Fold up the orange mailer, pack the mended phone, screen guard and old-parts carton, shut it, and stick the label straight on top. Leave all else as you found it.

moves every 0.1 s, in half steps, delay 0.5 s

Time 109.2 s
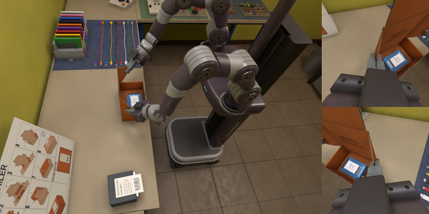C555 R471700442436560452440499580002e540604471 L480699381426560531539500592006e543599367

R518512489493530530500 L512512514499468531500
R517514495494518535500 L515516508498482539500
R518518499494508539500 L519518505497492543500
R516520501495502543500 L518520501493498544500
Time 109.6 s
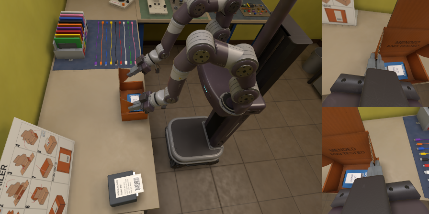C555 R475700437419556483479499598002e550606458 L482700386418557496495500600006e544600387

R515522504497498543500 L516522501493502542500
R513520504500496536500e448582468 L514522498492506538500
R511516504503494530500 L514518498493506530500
R507508503503496518500 L508510497495504517500
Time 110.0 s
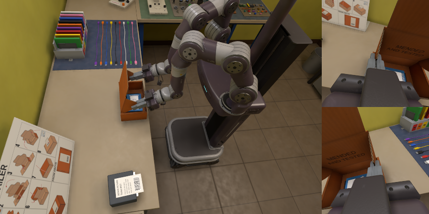C555 R478704436406534493494503600002e550619449 L484704388408534481479497598006e540616399

L506502501
R502496502
hold
hold
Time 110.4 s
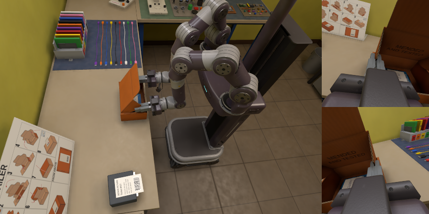C555 R481709436401508489489503599002e543636445 L487708388402508483483498599006e538636400

R500498500500502500520
hold
L502498500500500502500
hold
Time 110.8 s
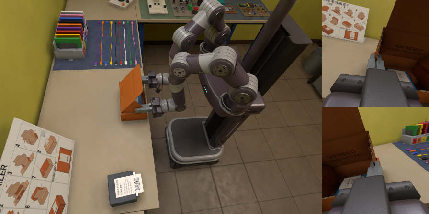C555 R481709436401505488488502599002e542638445 L487708388401505484484498599006e537638400

R504498501
R516496501
R533496503
R554492505e517496483
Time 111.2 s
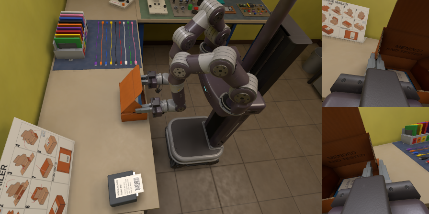C555 R481709436401505489489502599022e542638445 L487709388401505484484498599006e537638400

R562486508502500500508
R540478520508502487500
R514472534516502471500
R501466540519502467500
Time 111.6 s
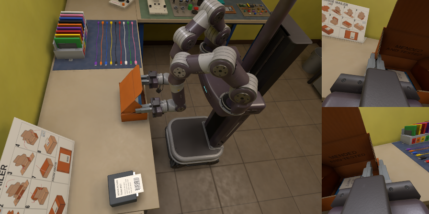C555 R485709437401505489489502599022e544638444 L487709388401505484484498599006e537638400

R499464543519500467500
R498464539515500469500
R496464537514498471532
R489462532514496473500
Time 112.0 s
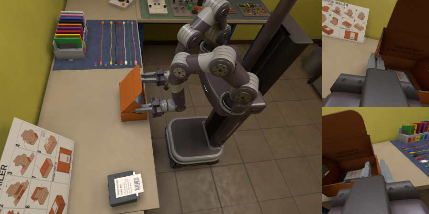C555 R493705441402516490490497599030e547627444 L487708388401504484484498599006e537638400

R482458527514494475500
R476456514515490477500
R470458505515486479500
R467460499515482481500
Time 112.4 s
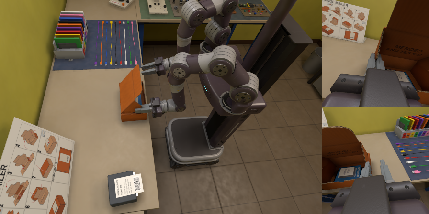C555 R492697449408539493487488598038e548607455 L487708388401504484484498599006e537639400

R467460495517480483500
R466458493519478483500
R466460491522476484500
R468462489524472486500
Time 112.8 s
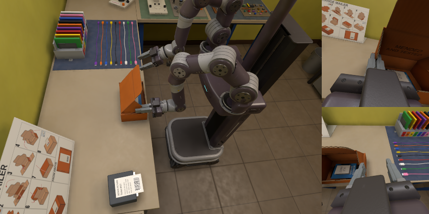C555 R487689453417555492477480595062e553591463 L487708388401504484484498599006e537638400

R471464482526470486500
R477468471530466483500
R485474460529462481500
R493482457527462481500
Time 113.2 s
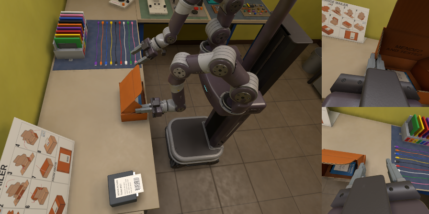C555 R480681452426566488459470586062e556583466 L487708388401504484484498599006e537638400

R499490456527462481500
R502494453527458479500
R504494449527454477500
R505494446526452475500
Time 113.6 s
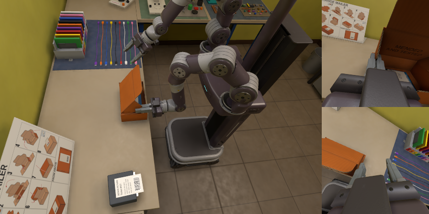C555 R474674446438578486435460565062e556579465 L487708388401505484484498599006e537638400

R505494446526452475500
R506494448525452478500
R506494448523454478500
R504496463515466483500
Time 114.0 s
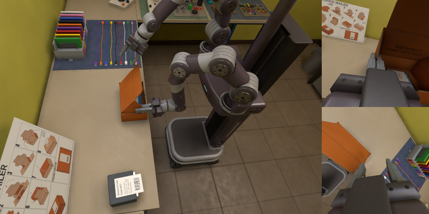C555 R474672436456589487414462533062e552579461 L487708388401505484484498599006e537638400

R503498483507484491500
hold
hold
R504502501e504508501
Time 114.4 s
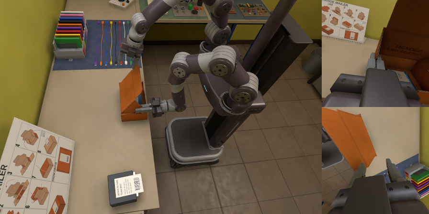C555 R475671425476597493403475493062e545583454 L487708388401505484484498599006e537638400

R518512501500500500500
R537522502500498500500
R543528503502498500500
R541534505502500498500
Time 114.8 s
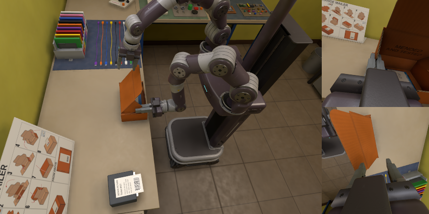C555 R475671423480598494403479485062e543585452 L487708388401505484484498599006e537638400

R533542505501500496500
R525552504501500496500
R512558502503500493500
R498556500
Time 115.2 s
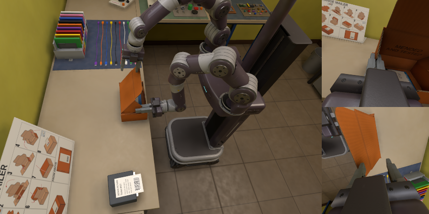C555 R481676423480598494403479484062e546585452 L487709388401505484484498599006e537638400

R486550498502500498500
R479542497502500498500
R482532499502500498500
R486524498502500498488
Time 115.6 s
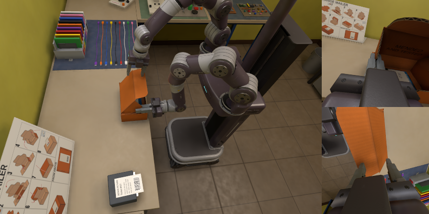C555 R486685424484599496403483484062e544587451 L487709388401505484484498599006e537639400

R490518500
R490514500500500500500
hold
hold
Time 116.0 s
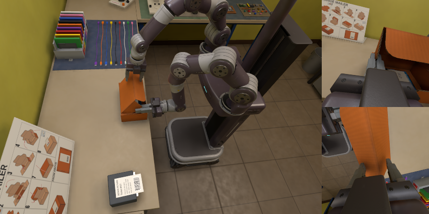C555 R482694423487599497402487484062e538594449 L487709388401505484484498599006e537638400

hold
R500500500500500502486
hold
hold
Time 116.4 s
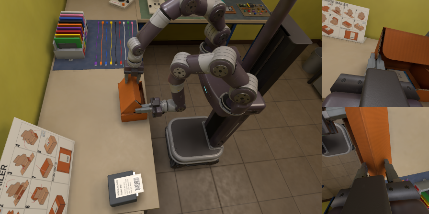C555 R481697423489599498402489484051e536596448 L487708388401505484484498599006e537638400

hold
hold
hold
L502498500500500500516
hold
